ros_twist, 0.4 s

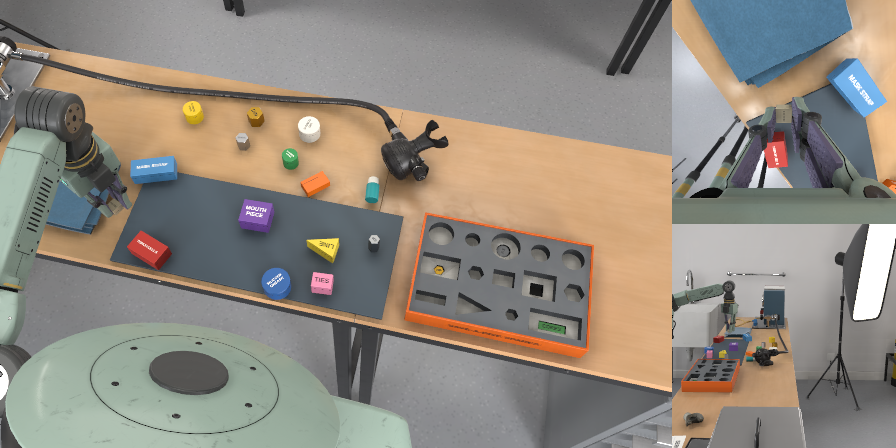R 520 370 69, 0 0 -100, 89 -45 0, 19. Camera 88 -147 1000, 45 12 -89, 22 -98 -2

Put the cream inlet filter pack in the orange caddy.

twist: {linear: {x: 0.003, y: -0.216, z: 0.044}, angular: {x: -0.01, y: -0.01, z: -0.33}}
gripper: {position: 0.014}
